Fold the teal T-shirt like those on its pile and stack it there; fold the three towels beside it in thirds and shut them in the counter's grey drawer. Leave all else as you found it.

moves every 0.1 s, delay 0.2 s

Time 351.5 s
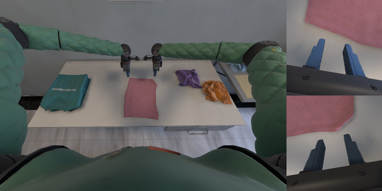C557 R522660407500600499501501600036e628571346 L467660406500600500503500400035e367550348 E500556

R500498499 L500498499500500500500
R500498499500500500500
hold
hold
hold
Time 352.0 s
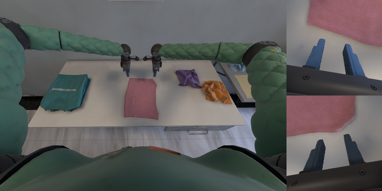C557 R522660407500600500500500600036e628571346 L466660407500600500500500400035e367551348 E500556

R501499499 L501498498
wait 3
R497503502 L501503503
R494508506500501500500 L502508508500501500500
R489515510 L504515514
R486520513500502500497 L504521518500502500500
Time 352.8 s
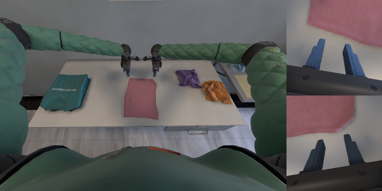C557 R521661408500600500500500600036e628572347 L467661408500600500500500400035e368551348 E500556

R485526515500502500500 L504526520500502500500e526521513
R484529516501503500500 L504529521500502500497
R486532513501503500497 L504531518501503500500
R489533510501503500500e471521508 L503533514501503500500
R493532505 L502532508501503501500
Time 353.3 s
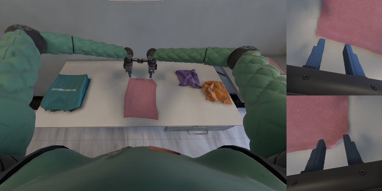C557 R514675415500600500504500600032e618579350 L469675418500600499496499400035e376559352 E500556

R497529502501502500500 L501529503
R500523499 L501524499e516522504
R500516499 L500516499e514516504
R500508499 L501508499
R500502499 L500501499
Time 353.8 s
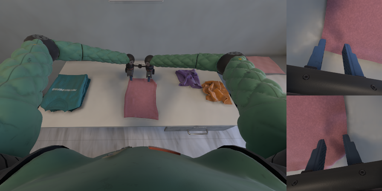C557 R511690418500600500508500600032e610587351 L470690421500600500493500400032e383569354 E500556

hold
hold
R500499499 L501499499
R501503499 L501503499
R501507498 L500507499
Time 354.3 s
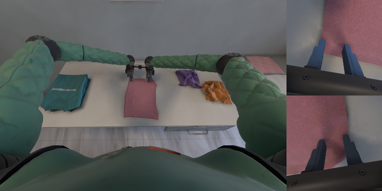C557 R511691418500600500508500600032e609589351 L470691421500600500493500400032e384570354 E500556

R500509498 L499509499
R500508498 L500508499
R500506499 L500506498
R500505498500500500492 L500504498500500500492
R500503497 L500503497
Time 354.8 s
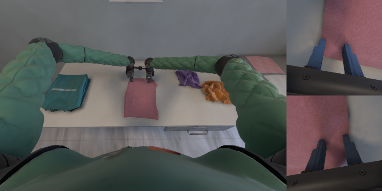C557 R511695418500600500508500600032e609591351 L470695422500600500493500400032e384572355 E500556

R500502496499500500490 L500503495499500500490
R500502495500500500493 L499502494500500500494
R500502494500500500490 L499502493500500500490
R500502494 L499502493
R500501494500500500495 L499502493499500500495
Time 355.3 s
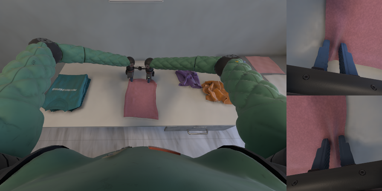C557 R511694417500600500508500600012e609591351 L470695421500600500493500400013e384573355 E500556

R500501493 L499501493
R501501494 L500501493
R501501495
L500501496
hold
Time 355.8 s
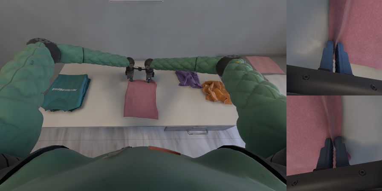C557 R511694415500600501508499600006e610591351 L469694419500600500493500400006e383572354 E500556

hold
L500502497
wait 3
L500501497
hold
R500502498 L500502497
hold
R501501498
hold
L500501498500500500500
hold
L500502497
hold
hold
L500501498
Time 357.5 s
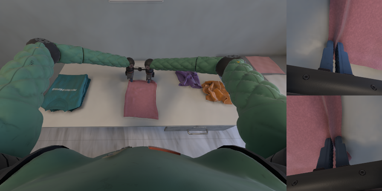C557 R511694415500600501508499600006e610591351 L469694419500600500493500400006e382572354 E500556

hold
L500502498
hold
hold
hold
R500502498 L500501498
hold
hold
hold
R501501498 L500502498
hold
hold
L500501498
hold
hold
hold
L500502498
hold
hold
R500502499 L500501498
hold
hold
R501501498 L500502498
hold
hold
L500501498
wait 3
L500502498
hold
L500501498
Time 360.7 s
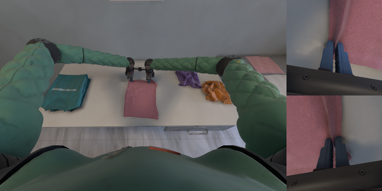C557 R511694415500600501508500600006e610591351 L469694419500600500493500400006e382573354 E500556

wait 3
R500497497501500500500 L500496496502500500500
R500491495503500500500 L500491494504500500500
R500484491506500499500 L499484490506500500500
R500479488508500499500 L499479487508500500500
R499478484511499499500 L499478484511500499500
R500479482514499499495 L499480481513500499500e487488495
R499482480516500499500 L498482479515500499500e487492494
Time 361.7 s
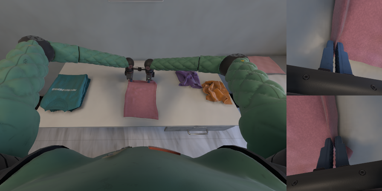C557 R511689411501600508508492599006e614588349 L469689415500600508493508401006e377568351 E500556

R499485479517500499500 L499483479517500499500
R499487477517500499500 L499488477517500499500
R499489476517500499500e507504495 L499489476518500499500
R499493476517500499500e503507496 L499493476518500499500
R498497477518500499500e501511496 L499497476518500499500
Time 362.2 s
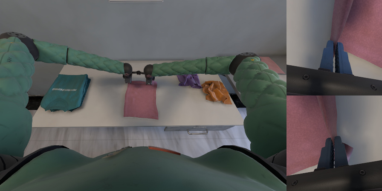C557 R510681402502594535507465593004e622585347 L468681406502594535493535406006e366563347 E500556

R499501477518500499500 L499501477518500499500
R500503478518500499500 L499503478517500499500
R500505478518500499500 L500505478518500500500e497527492
R499506478518500499500 L500507478518500500500
R499508477517500499500 L500509477517500499500
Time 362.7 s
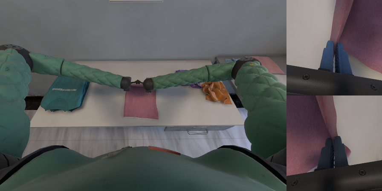C557 R510680391503579561506438579004e625591344 L468680394504579562494562422006e359573340 E500556

R499509476516500499500 L499511476515500499500
R499511477513500499500e491521496 L499512477512500499495
R499512480509500500500e491517497 L499513480509500500500
R500512485507500500500 L500512484507500500500
R501509489505500500500 L500508489505500500500
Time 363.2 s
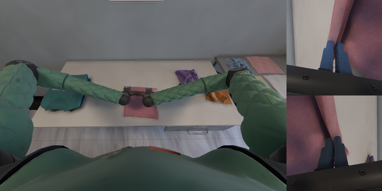C557 R509685380504559581505419559004e622602340 L468685383505559581495581441004e357588335 E500556

R501505493 L500505493e505506501
hold
hold
hold
hold
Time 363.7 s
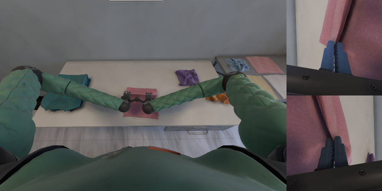C557 R509689375504553584505415553004e621607339 L467689379505553584495585447004e358593334 E500556

R500498494 L500497494
R500497488500500500527 L500496488500500500527
R500496483498500500500 L500495483499500500500
R500494480496500500500e501500499 L500495480496500500500
R499495474494500500500e501500500 L499496474493500501500e496495499
R498496468491500501500e502501499 L499496468491500501500e495494498
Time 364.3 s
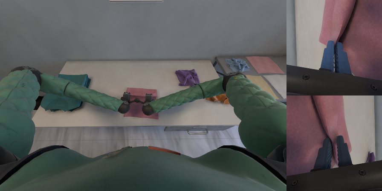C557 R509688371504555584505416554023e621608338 L467688375505554584495584446008e357593332 E500556

R499497470488500501500 L499496470489500501500e496492500
R500495477486500501500 L499495477486500501500
R501493488484500500500 L500494488484500501500
R502492496483500500500 L500492495483500501500
R502491499483500501500 L501490500483500501500
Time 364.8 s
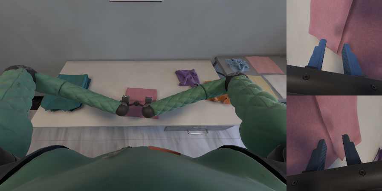C557 R508686359503568573505427568031e623607338 L466687362504568573494573432031e354590332 E500556

R502489500482501501500 L501488500482500501500e501471510
R504487499482501501500 L501487499482500501500
R504485499483500501500e509479504 L501485499483500501500
R505483499483500501500e509478504 L501483499483500501500
R505482500483500501500e509479503 L501481499483500501500
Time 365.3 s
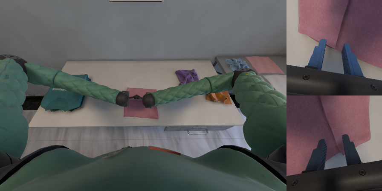C557 R509682357503587549507451587031e628600338 L466682361503587550493550413031e353578335 E500556

R506481500483500501500e509481502 L501481499483500501500
R506482500484500501500e509484501 L501482499484500501500
R506482500486500501500e507485501 L502481499485500501500
R506483500487500501500 L502482499487500501500
R506485499489500501500 L501484499489500501500
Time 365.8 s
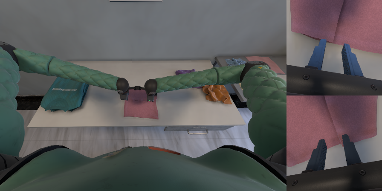C557 R511673358501598522507478597031e633590339 L466674361501597522493522403031e353565338 E500556

R505486500491500500500 L501487499490500501500
R503489499493500500500 L501489499492500501500
R502491499494500500500 L501491499494500500500
hold
R501497500 L500497498
